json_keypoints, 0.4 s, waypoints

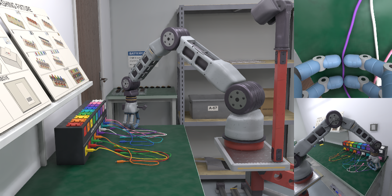R 775 -435 -3, 1 0 -100, 32 95 0, 3, tips 19 -10 130, 18 9 130, -18 9 130, -18 -8 130. Base. Camera 656 1373 476, 2 -99 -17, -100 -1 -2
{"arm": {"points": [773.7, -434.8, 117.0, 771.1, -445.7, -3.1, 778.5, -423.8, -3.0], "thumb": [18.6, -10.1, 130.0], "index": [18.4, 9.0, 130.1], "middle": [-18.4, 8.6, 130.4], "ring": [-18.4, -7.8, 130.3]}, "base": [0.0, 0.0, 0.000]}

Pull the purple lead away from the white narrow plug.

{"arm": {"points": [773.6, -434.7, 114.7, 771.4, -444.3, -5.3, 777.8, -424.9, -5.2], "thumb": [18.6, -3.6, 130.4], "index": [18.4, 1.9, 130.6], "middle": [-18.4, 1.4, 130.1], "ring": [-18.4, -0.5, 130.0]}}
